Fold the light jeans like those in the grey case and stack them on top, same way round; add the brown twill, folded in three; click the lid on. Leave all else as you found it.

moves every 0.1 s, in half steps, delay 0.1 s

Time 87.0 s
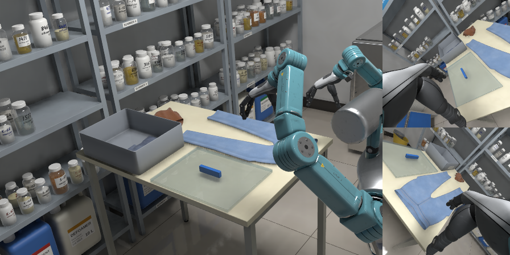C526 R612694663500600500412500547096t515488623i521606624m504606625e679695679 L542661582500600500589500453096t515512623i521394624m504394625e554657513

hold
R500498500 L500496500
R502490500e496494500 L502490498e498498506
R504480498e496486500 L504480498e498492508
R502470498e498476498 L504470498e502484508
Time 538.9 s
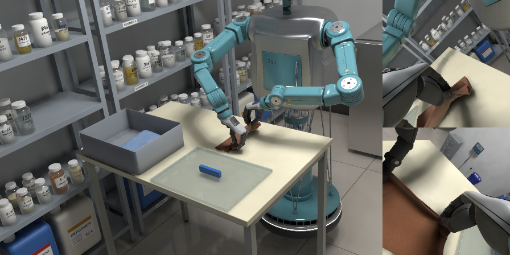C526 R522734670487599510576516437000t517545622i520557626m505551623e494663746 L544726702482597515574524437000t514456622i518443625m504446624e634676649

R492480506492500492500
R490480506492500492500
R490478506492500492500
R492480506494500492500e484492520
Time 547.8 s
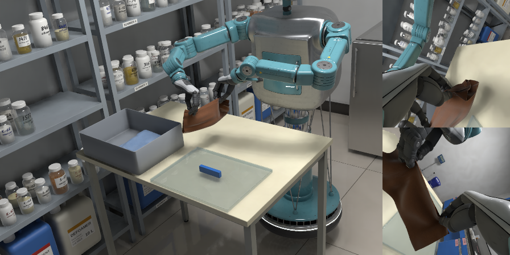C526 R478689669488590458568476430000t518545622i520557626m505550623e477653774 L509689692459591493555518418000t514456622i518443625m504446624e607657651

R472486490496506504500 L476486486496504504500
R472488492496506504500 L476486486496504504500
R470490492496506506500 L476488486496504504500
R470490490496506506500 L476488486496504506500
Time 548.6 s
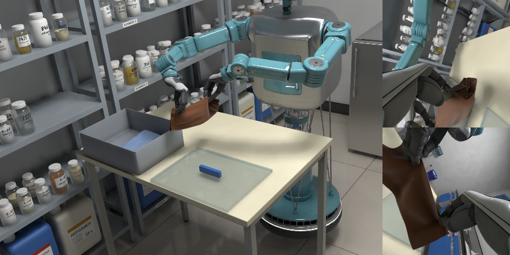C526 R467684665480587455564477427000t518545622i520557626m505550623e477652771 L499684685453588490548516414000t514456622i518443625m504446624e601655654

R470494492498506506500 L474494486496504504500
R470494492498506506500 L474492486496504504500
R470494492498506504500 L476494488496504504500
R472496494498504504500 L476496490496504504500
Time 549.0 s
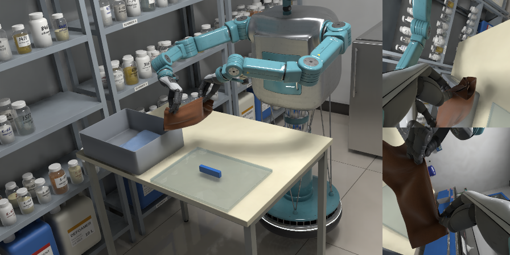C526 R459682663475586455561478424000t518545622i520557626m505550623e478651768 L493682682450586490545515412000t514456622i518443625m504446625e595654658

R478498494498504504500 L482496492498504504500
R482500496 L486496494498502504500
R488500496498502502500 L490498494
R492500498
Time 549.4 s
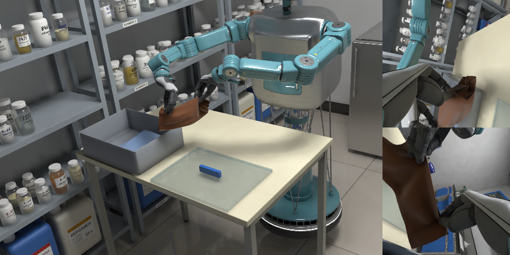C526 R456682662473585454560478423000t518545622i520557626m505550623e479651766 L490682681448585489543515411000t514456622i518443625m504446625e593654660

L498500500
L500500500
L502500500500502500500
hold
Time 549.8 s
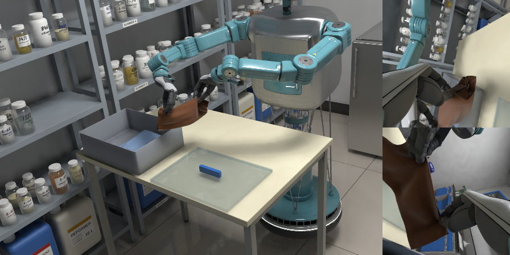C526 R455682662473584454560478423000t518545622i520557626m505550623e479651766 L489682680448584489543515411000t514456622i518443625m504446625e592654661

L502500500500500500500
hold
hold
hold
hold
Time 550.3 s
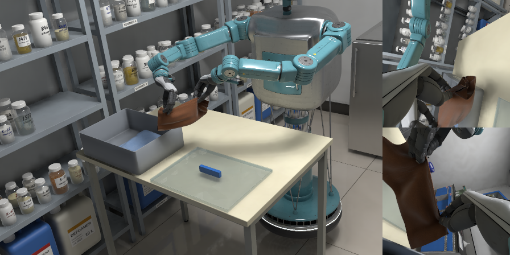C526 R455682662473584454560478423000t518545622i520557626m505550623e479651766 L489682680447584490542515411000t514456622i518443625m504446625e592654661

R500500500
Re496498502 L502498500e502496492
Re492502502 Le502500490
R498500500e492508502 Le500508488
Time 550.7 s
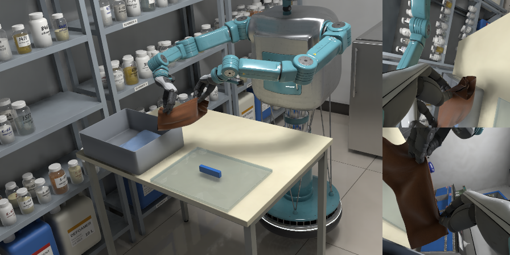C526 R455682662473584454560478423000t518545622i520557626m505550623e479651766 L489682680447584490542515411000t514456622i518443625m504446625e592654660

Re490512502 Le498512488
R500498500e488516504 Le498514486
Re488518504 L502496502e496516484
Re486520502 Le496518484
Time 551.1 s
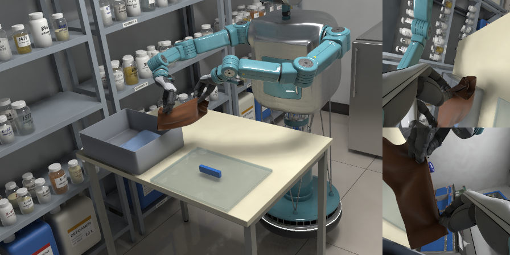C526 R455682662473584454560478423000t518545622i520557626m505550623e477653767 L489682680448584490542515411000t514456622i518443625m504446625e591656658

Re486522502 Le496520484
Re486524502 Le494520484
R500496500e486524500 Le494520484
Re486524500 Le494520484
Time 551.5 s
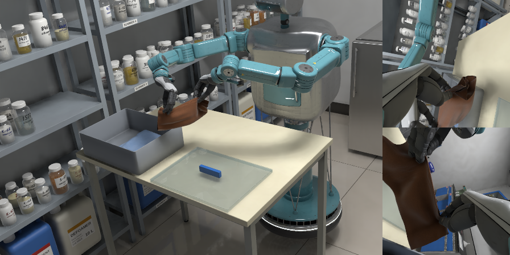C526 R455682662473584454560478423000t518545622i520557626m505550623e474658767 L489682680447584490542515411000t514456622i518443625m504446625e590660655

Re486524500 Le494518484
Re486524498 Le492518484
R500500500e488524498 L502498500e492520484
Re488524498 Le492518486
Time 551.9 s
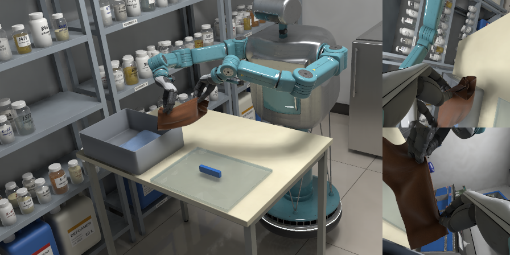C526 R455682662473584454560477423000t518545622i520557626m505550623e471663767 L489682680447584490542515411000t514456622i518443625m504446625e588665652

Re490522496 Le494516488
R500500500e492518496 Le494514490
Re494514498 L502498502e494512492
Re494512498 L502500502e496510494
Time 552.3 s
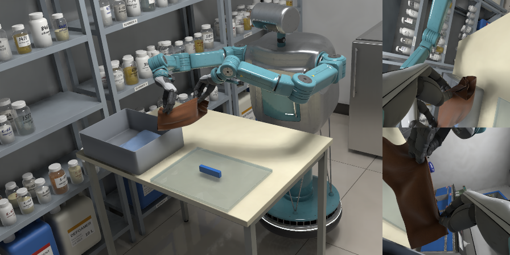C526 R455682662473584454560478423000t518545622i520557626m505550623e468668766 L489682680447584489542515411000t514456622i518443625m504446625e586669649

R500502500 Le496510496
L502500500
hold
hold
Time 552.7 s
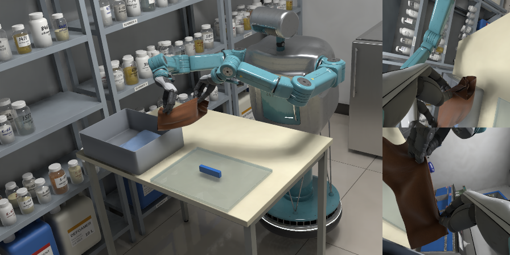C526 R455682662473584454560477423000t518545622i520557626m505550623e468669765 L489682680447584490542515411000t514456622i518443625m504446625e586670648

hold
hold
B500497502
B499490506
B497480511
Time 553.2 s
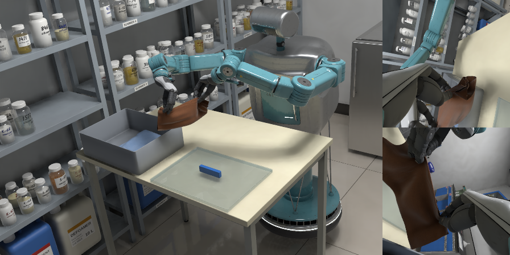C526 R455682662473584454560478423000t518545622i520557626m505550623e468669765 L489682680447584490542515411000t514456622i518443625m504446625e586671649

B495469516
B494460521
B494452525
B493446529
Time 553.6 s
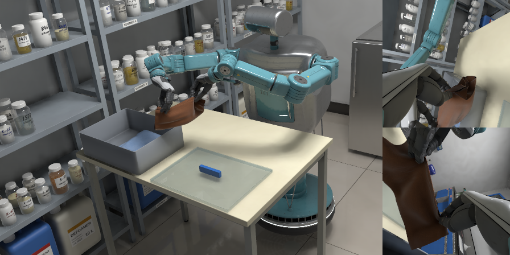C526 R451682665475584452564478427000t518545622i520557626m505550623e455669769 L484682685448584487547515413000t514456622i518443625m504446625e581671661

B493441532
B492437534
B492434536
B492433536
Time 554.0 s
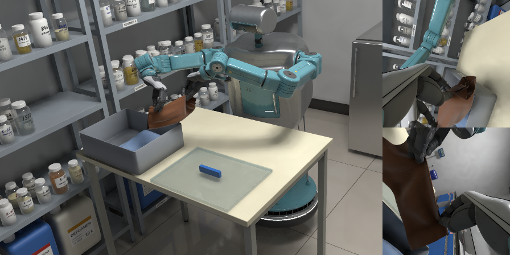C526 R444682668480584450571478433000t518545622i520557626m505550623e442669773 L475682691449584482555515418000t514456622i518443625m504446625e575671674

B493435535
B493438534
B493442532
B493447529
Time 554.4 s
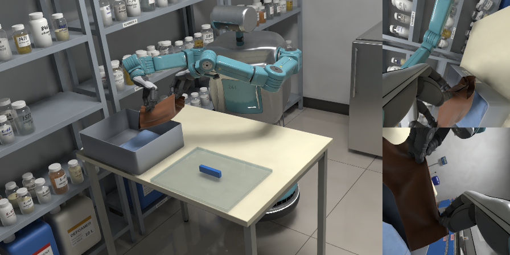C526 R435682672485584448577477441000t518545622i520557626m505550623e421669775 L463682698452584477563515424000t514456622i518443625m504446625e565671692

B494454525
B495463520
B496472515
B497481510
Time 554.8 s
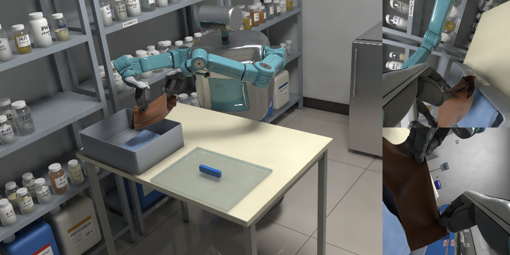C526 R428682674489584447582477447000t518545622i520557626m505550623e407669776 L454682702454584473569515429000t514456622i518443625m504446625e557671704

B499491505
hold
hold
hold
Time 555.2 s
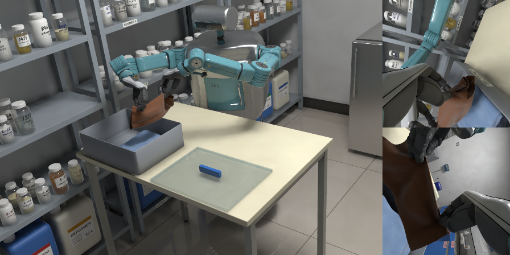C526 R427682674490584447583477449000t518545622i520557626m505550623e403669776 L452682703454584472570515431000t514456622i518443625m504446625e554671707

hold
hold
hold
R500500500 L500500500
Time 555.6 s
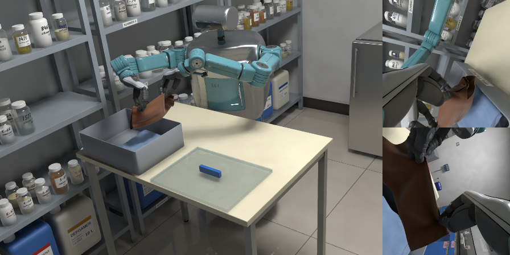C526 R427682674490584447583477449000t518545622i520557626m505550623e403669776 L452682703454584472570515431000t514456622i518443625m504446625e554671707

hold
hold
hold
hold
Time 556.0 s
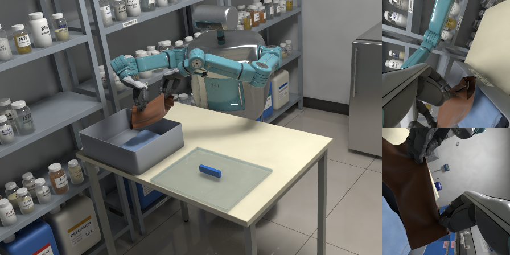C526 R427681674490584447583477449000t518545622i520557626m505550623e403669776 L452682703454584472570515431000t514456622i518443625m504446625e554671707

hold
hold
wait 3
L500498500
R496502498 L498498500
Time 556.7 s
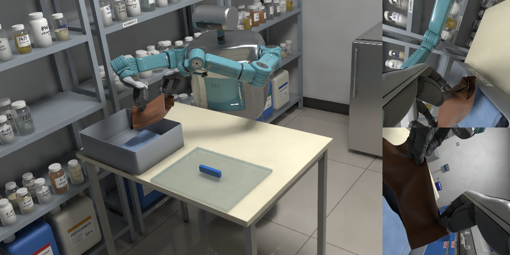C526 R427682674490584447583478449000t518545622i520557626m505550623e403669776 L452682703454584472571515431000t514456622i518443625m504446625e554671707

R492502496 L494498498
R488500496 L490500496
R486500494500502500500 L486500496
R482502494 L482500496
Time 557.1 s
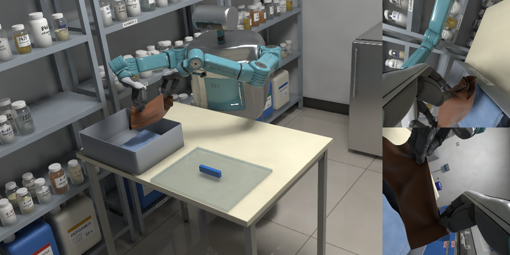C526 R425682673490585447583477448000t518545622i520557626m505550623e404670775 L450682702454585472570515431000t514456622i518443625m504446625e552670708

R480502492 L480500494
R478502492 L478502494
R476502492502502502500 L478502494
R476502494 L476502496e478486512
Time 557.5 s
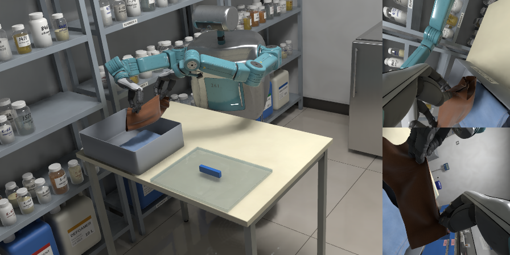C526 R421682672490585448582478448000t518545622i520557626m505550623e404670774 L446682701454585472570515431000t514456622i518443625m504446625e548670709

R476502494 L476502496e480482512
R476502494 L476502496e478486514
R476504494500502502500 L478504496500502500500e476490514
R478504496 L478502498e476488516
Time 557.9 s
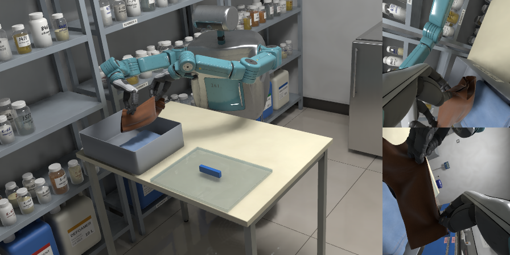C526 R416683671489585448582479447000t518545622i520557626m505550623e406669772 L442683700455585472570515431000t514456622i518443625m504446625e544667712

R476506498502502502500 L476504500e476492518
R476504500 L476504502e478488516
R478506500502500502500 L476508504
R478510500 L478510502
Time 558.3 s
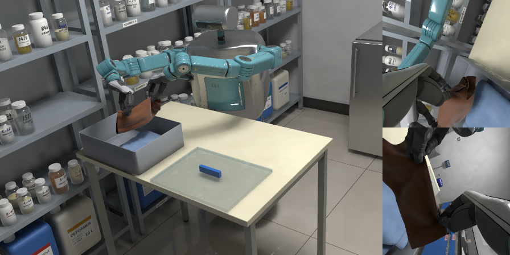C526 R411684671487585449582480446000t518545622i520557626m505550623e406669771 L437684699454585473570515430000t514456622i518443625m504446625e538665715

R480512502500502502500 L480510504
R480514504 L482512506e486496514
R482516504502502502500 L482516506e486496512
R482518504 L482516506500500502500e486500510
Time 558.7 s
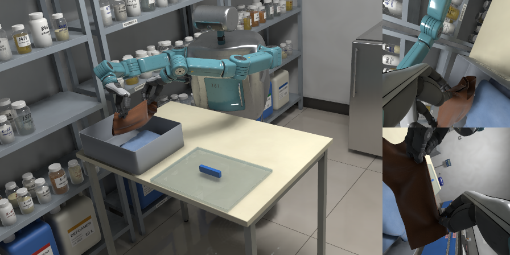C526 R407686671486585450582481445000t518545622i520557626m505550623e406670771 L433686700454585472570515430000t514456622i518443625m504446625e534664718

R484518504502502504500 L484518506e486504508
R484518504 L484518506e486504510
R486520504 L486520506e486506510
R486522504 L488520506e490506508
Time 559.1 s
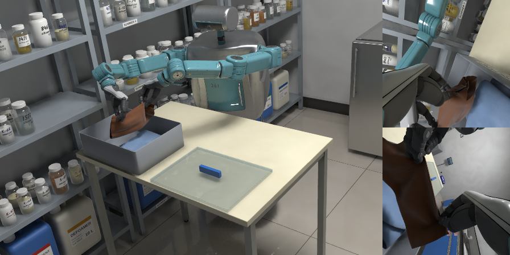C526 R404690672484586451581483444000t518545622i520557626m505550623e406671772 L429690701454584473570516430000t514456622i518443625m504446625e531665721

R490522502502502502500 L490522506e492506504
R494522502 L492522506502502502500e496508502
R496524502502502504500 L494524504
R496524502 L496524502
